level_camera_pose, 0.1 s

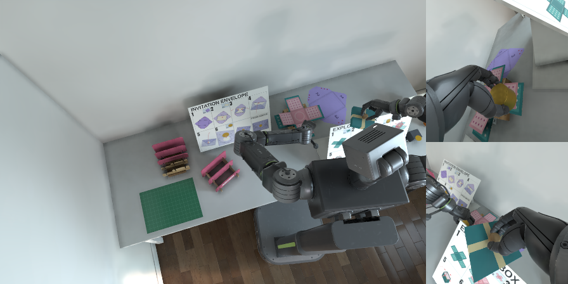R 616 1211 580, -35 91 -21, -52 0 86, 16, tips 12 24 104, 20 51 105, 4 53 104, -8 36 47, -19 35 43. L 415 1425 598, 1 99 11, -60 9 -80, 41, tips 11 -12 105, 20 -65 105, 4 -66 105, -8 -36 47, -18 -35 42. Base. Camera 1556, -5 93 36, 100 5 0
R654803395465591479448500586016t500500500i500500500m500500500r500500500l500500500 L604856400501599511440509420041t500500500i500500500m500500500r500500500l500500500 B500500500

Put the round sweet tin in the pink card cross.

R654803395465591479448500586000t502520493i498492497m500489495 L602855416501599512444510418026t504457483i498523494m500523492
